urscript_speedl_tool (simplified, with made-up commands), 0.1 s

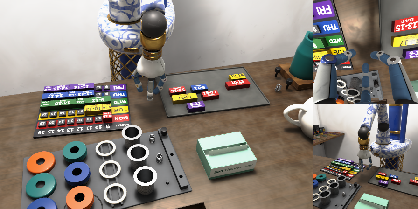R -15 631 772, -5 100 3, 88 5 -48, 38, tips 0 -36 147, 19 11 147, -19 11 147. Base. Camera 706, 1 66 75, 100 -1 0

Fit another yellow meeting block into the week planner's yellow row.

speedl(in_tool([0.213, 0.208, -0.013, -0.01, -0.11, -1.76]), a=5)
rq_move(188)
set_thumb([0.000, 0.000, 0.000])
set_index([0.000, 0.000, 0.000])
set_middle([-0.011, 0.002, 0.000])
set_base([0.000, 0.000, 0.00])
